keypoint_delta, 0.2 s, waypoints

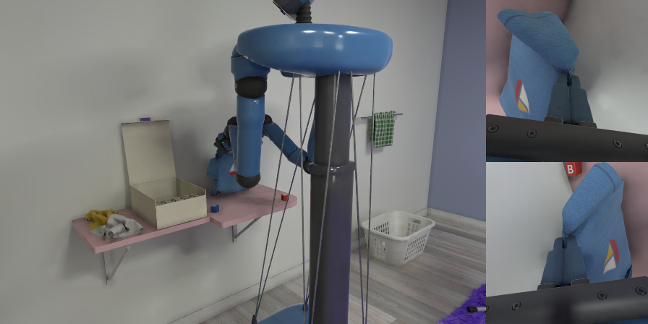R 16 327 1826, -40 75 53, 30 66 -69, 4. L -126 327 1719, -40 75 53, -59 -66 48, 4. Base. Camera 556, 0 21 98, 100 1 0

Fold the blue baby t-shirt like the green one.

R510515489500501499500501499 L509515488503504497498498501 B500500500
